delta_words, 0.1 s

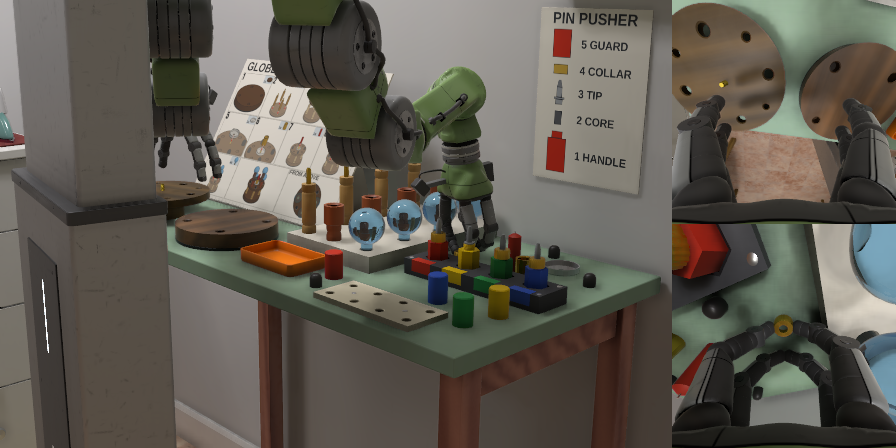R 221 430 1499, 14 99 6, -40 0 92, 16, tips 18 -16 147, 18 16 146, -18 6 143, -18 -5 143. L -283 339 1710, 0 100 0, 77 0 -64, 126, tips 18 74 147, 18 -74 147, -18 -74 147, -18 74 147. Base. Camera 448, 0 25 97, 100 0 0

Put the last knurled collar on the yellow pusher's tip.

R up 1 ccw 1 close 15t500517493i500475489m500487493r500513493 L right 0
